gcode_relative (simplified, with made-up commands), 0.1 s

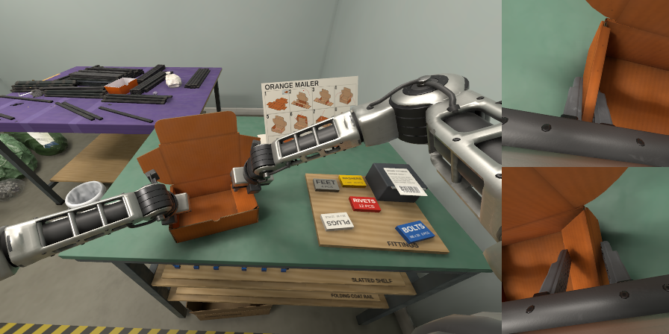R 528 -108 58, 44 15 -88, 2 -99 -16, 42. L 517 113 25, 51 2 -86, 2 -100 -1, 9. Base. Head -15 43. Camera 118 -22 528, 71 -19 -67, -26 -97 0

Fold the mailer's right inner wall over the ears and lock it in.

T1 G91 G1 X-0.5 Y-3.2 Z-5.8 A-2.5 B-2.6 C0.0 S29.9
T2 G91 G1 X0.0 Y0.0 Z0.0 A0.0 B0.0 C0.0 S0.4
